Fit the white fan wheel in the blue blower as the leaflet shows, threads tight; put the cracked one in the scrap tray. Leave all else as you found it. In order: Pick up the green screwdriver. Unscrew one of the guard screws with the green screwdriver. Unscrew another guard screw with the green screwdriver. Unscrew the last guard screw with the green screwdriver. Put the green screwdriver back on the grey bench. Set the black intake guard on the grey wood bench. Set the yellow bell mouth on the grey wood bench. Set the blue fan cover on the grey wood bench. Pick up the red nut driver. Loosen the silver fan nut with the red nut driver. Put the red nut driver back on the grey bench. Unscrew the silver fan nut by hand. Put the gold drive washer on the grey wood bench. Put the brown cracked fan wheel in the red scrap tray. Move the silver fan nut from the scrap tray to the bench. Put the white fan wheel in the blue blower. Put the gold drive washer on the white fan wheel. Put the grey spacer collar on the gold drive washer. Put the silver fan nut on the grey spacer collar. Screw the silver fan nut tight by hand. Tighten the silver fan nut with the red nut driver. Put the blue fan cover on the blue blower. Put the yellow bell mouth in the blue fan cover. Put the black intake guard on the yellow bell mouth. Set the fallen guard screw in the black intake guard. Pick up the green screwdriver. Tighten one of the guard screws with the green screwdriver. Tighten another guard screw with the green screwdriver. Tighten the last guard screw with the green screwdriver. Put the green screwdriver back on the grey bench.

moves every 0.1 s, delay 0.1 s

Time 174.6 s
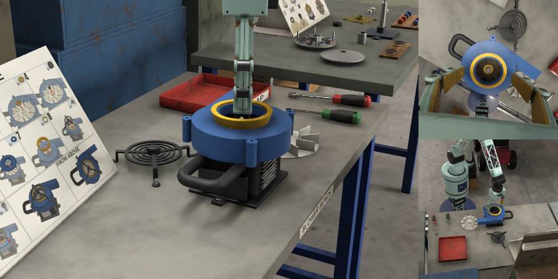C525 R517613532500600500507500600142e598443528

R501509500
R500504500
hold
R500500500500500500470
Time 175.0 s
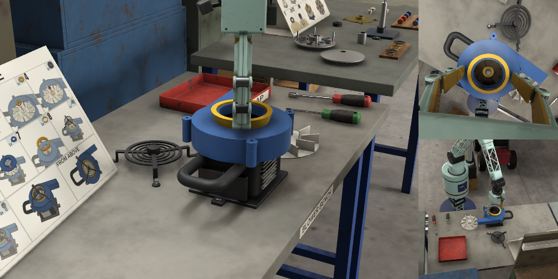C525 R517618532500600499507500600142e594445528

hold
hold
hold
hold
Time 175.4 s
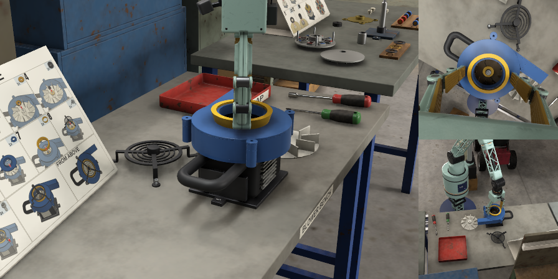C525 R517618532500600499507501600132e594445528

hold
R500498500
R500489500
R500480500500500500490
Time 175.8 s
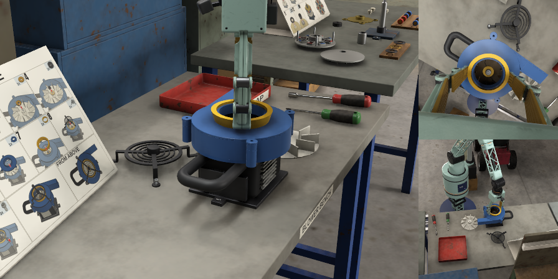C525 R517617532500600499507501600120e595445528

R500481500
R498488503
R489494517
R480497532500500500500
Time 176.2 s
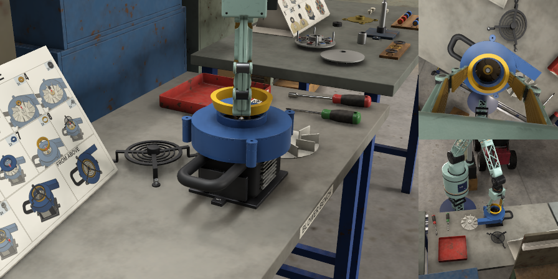C525 R516611533500600500507500600120e599442528

R472500544
R469500549
R468500551
R469501550
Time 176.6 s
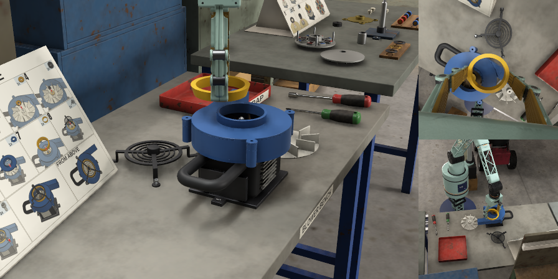C525 R505610551501600498507502600120e593447537

R469504550
R469508549
R469513549
R470519547
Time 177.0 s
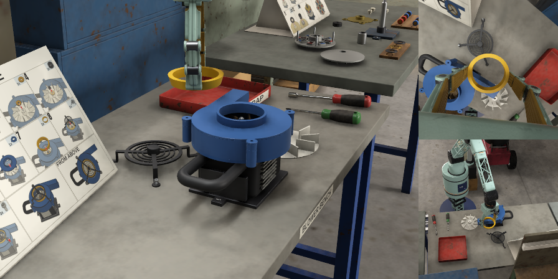C525 R493612572502600498507502600120e584456548

R472528543
R475536539
R477542536
R478544534
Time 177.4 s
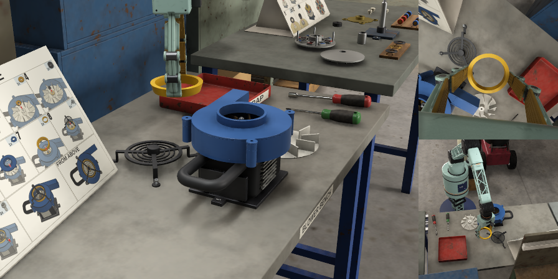C525 R482624590502600498507502600120e573469560

R481547531
R484548527
R490546516
R495540506
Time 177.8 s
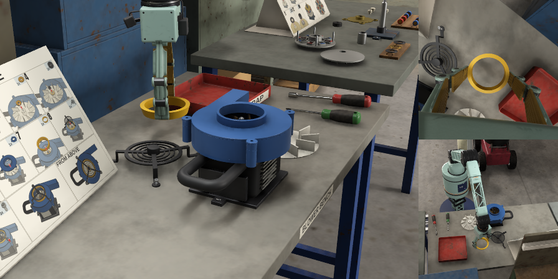C525 R475643602502600498507502600120e563486570

R499529500
R500518499
R501508499
hold
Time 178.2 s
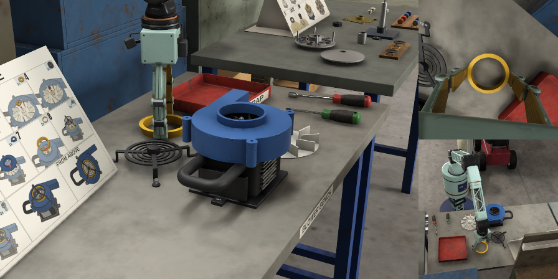C525 R474654603500600500507500600120e559493571

hold
hold
hold
R500502499
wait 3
R500502500500500500522
hold
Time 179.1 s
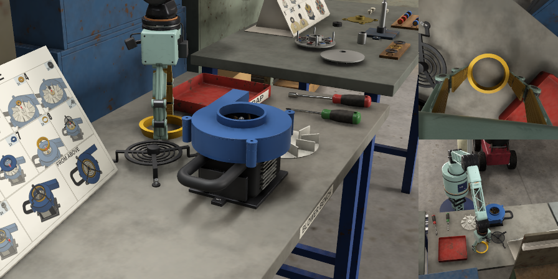C525 R474654603500600500507500600120e559493571

hold
hold
hold
hold
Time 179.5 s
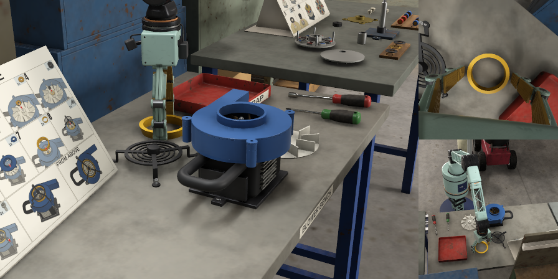C525 R474655603500600500507500600142e558494571

R500499500
R500493500
R500485500
R501471498
R503461495500499500481
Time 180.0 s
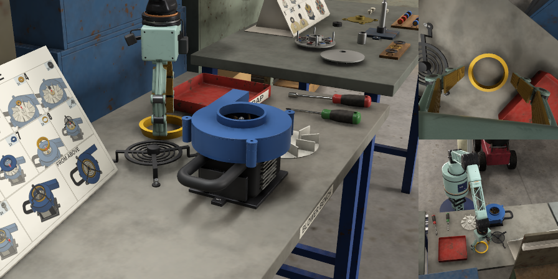C525 R474650602500600500507500600142e560492571

R508454488
R513454481500499499500
R516456475
R518458471500498498500
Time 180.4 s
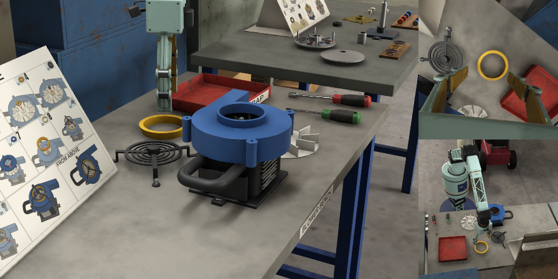C525 R478632597499600500506500600123e567479566

R519461469
R520464466499498498500
R523470462499497499500
R526477459499497498500
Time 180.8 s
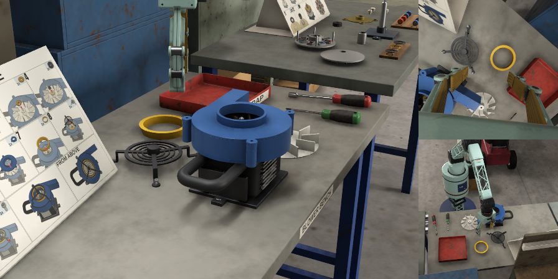C525 R486616583499600501503499600123e577464557

R527484457499497498500
R527489456499497498500
R529493454499497498500
R529495454499497498500
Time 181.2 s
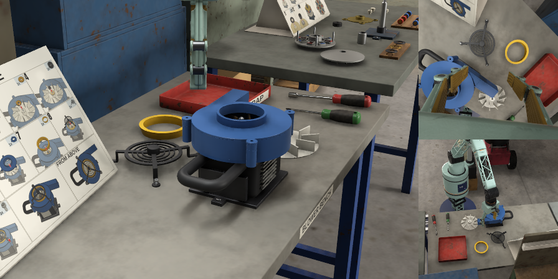C525 R497610565499600501499499600123e587453546

R529496454498497498500
R529496454498497498500
R529497454498497498500
R527497456499497499500
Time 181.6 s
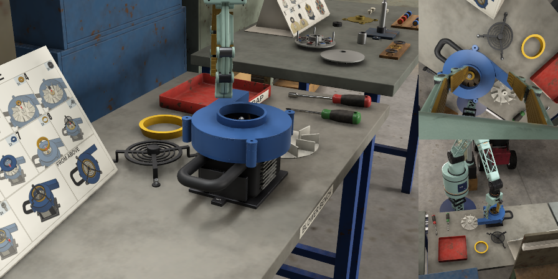C525 R508608546499600501495499600123e595445536

R523498464
R517498473498498498500
R509500486498499498500
hold
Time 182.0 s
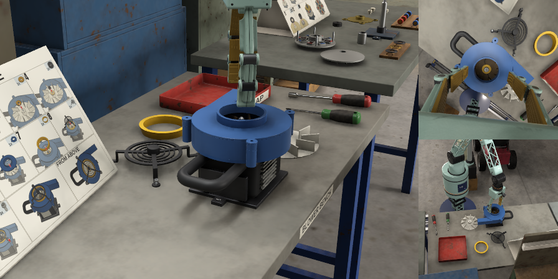C525 R516607533499600501492499600123e601440527

hold
hold
hold
hold
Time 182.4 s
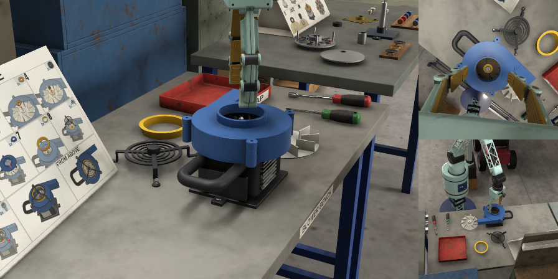C525 R517607532500600500492500600123e601440527

hold
R500500499
hold
hold
R500499500
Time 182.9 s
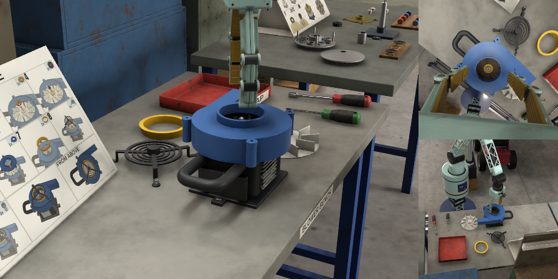C525 R517607532500600500492500600123e601440527

hold
hold
R500514500
R500526500
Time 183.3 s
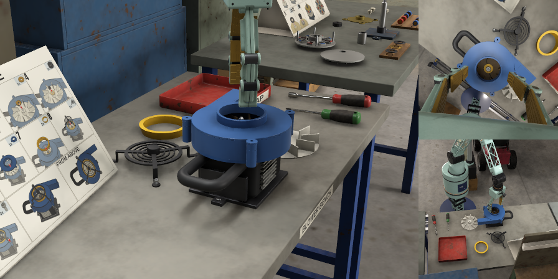C525 R517607532500600500492500600123e601440527

R499529500
R500520500
R501509500
R501504500
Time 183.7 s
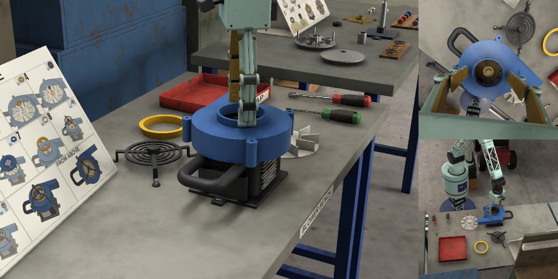C525 R517617532500600500492500600123e595444528

hold
R500500500500500500467
hold
hold
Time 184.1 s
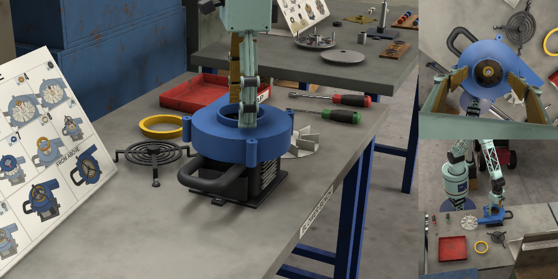C525 R517617532500600500492500600123e595445528

hold
hold
hold
R500499500
R500492500
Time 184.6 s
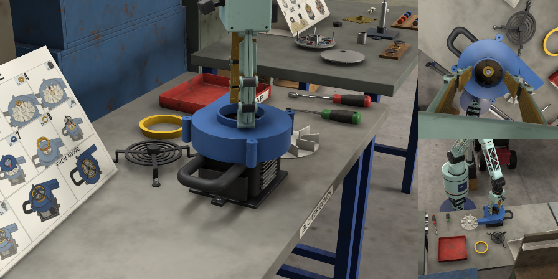C525 R517617532500600500492500600097e595445528

R499485498500500500490
R493483489
R485486478
R476492465
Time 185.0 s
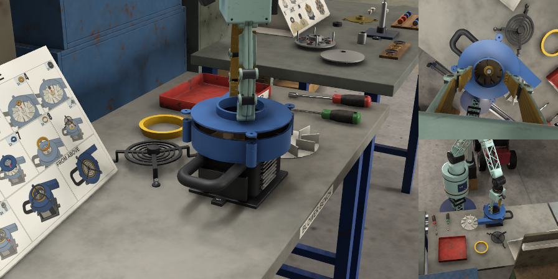C525 R516613530500600500492500600097e597443527

R471497456
R468501453
R468501453
R469500453
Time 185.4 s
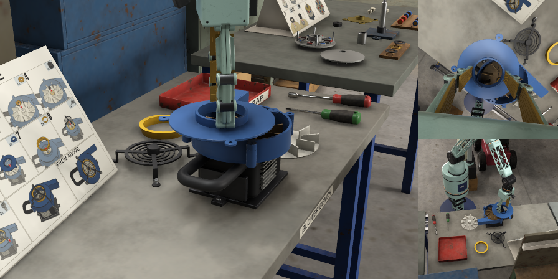C525 R504611514502600501492499600097e591448517

R468500452
R468501452
R468502453
R469505453
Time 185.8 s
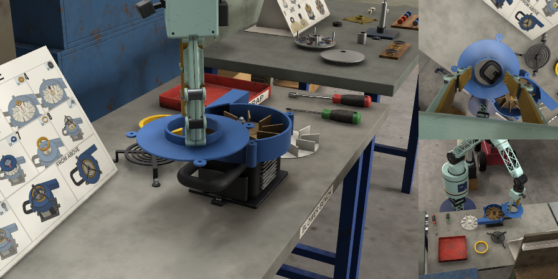C525 R491611495502600501492499600097e583455507

R469509453
R470517455
R473525459
R479537470
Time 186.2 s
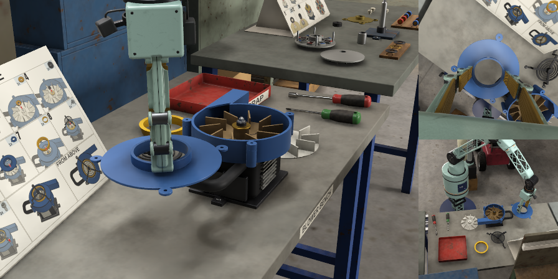C525 R478614476502600501492499600097e573466496

R487547482
R494555492
R499555498
R501549501
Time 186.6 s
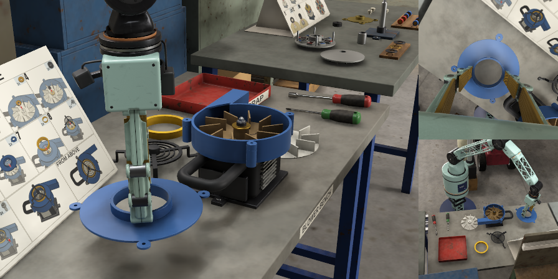C525 R471632467502600501492499600097e563480490

R501539501
R501526501
R500517501
hold
